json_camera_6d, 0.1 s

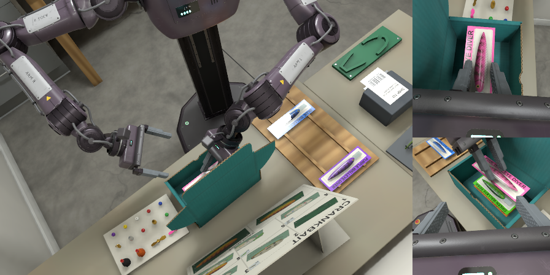R -115 48 1017, 88 23 41, -3 90 -44, 110. L 8 100 1027, -37 74 56, -59 -65 48, 29. Base. Camera 1067, -17 -43 -88
{"right": {"position": [-0.115, 0.048, 1.017], "rotation": [0.468, -0.375, -0.800, -0.030, 0.898, -0.439], "gripper": 0.110}, "left": {"position": [0.008, 0.100, 1.027], "rotation": [-0.720, 0.151, -0.677, -0.586, -0.654, 0.477], "gripper": 0.029}, "base": [0.000, 0.000, 0.000]}

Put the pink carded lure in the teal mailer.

{"right": {"position": [-0.115, 0.049, 1.017], "rotation": [0.467, -0.375, -0.801, -0.030, 0.898, -0.438], "gripper": 0.110}, "left": {"position": [0.010, 0.104, 1.035], "rotation": [-0.720, 0.151, -0.677, -0.586, -0.655, 0.477], "gripper": 0.025}, "base": [0.000, 0.000, 0.000]}
